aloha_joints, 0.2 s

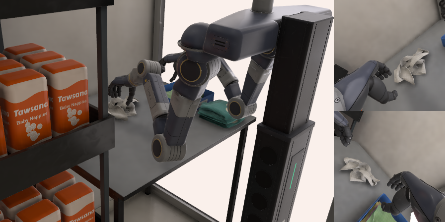R joints 1 21 4 104 24 -76 -26, 555 -151 954, 28 12 -95, 86 40 31, 49, tips 15 15 124, 21 78 126, 4 79 126, -13 79 122, -27 82 110. L joints 15 17 -35 110 -8 -76 21, 525 121 931, 24 0 -97, -97 0 -24, 46, tips 15 -16 124, 21 -77 125, 4 -78 125, -13 -78 122, -28 -80 109. Torso joints 594. Base. Camera -556 1014 1560, 61 -66 -44, -71 -70 6
[0.265, 0.296, -0.606, 1.921, -0.142, -1.324, 0.371, 0.48, 0.015, -0.016, 0.124, 0.021, -0.077, 0.125, 0.004, -0.078, 0.125, -0.013, -0.078, 0.122, -0.028, -0.080, 0.109, 0.019, 0.375, 0.073, 1.813, 0.412, -1.325, -0.451, 0.51, 0.015, 0.015, 0.124, 0.021, 0.078, 0.126, 0.004, 0.079, 0.126, -0.013, 0.079, 0.122, -0.027, 0.082, 0.110, 0.594, 0.000, 0.000, 0.000]

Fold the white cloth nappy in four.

[0.260, 0.300, -0.607, 1.918, -0.148, -1.329, 0.380, 0.49, 0.015, -0.017, 0.124, 0.021, -0.077, 0.125, 0.004, -0.077, 0.125, -0.013, -0.078, 0.122, -0.028, -0.080, 0.109, 0.019, 0.371, 0.073, 1.816, 0.412, -1.322, -0.451, 0.51, 0.015, 0.015, 0.124, 0.021, 0.078, 0.126, 0.004, 0.079, 0.126, -0.013, 0.078, 0.122, -0.028, 0.081, 0.110, 0.594, 0.000, 0.000, 0.000]
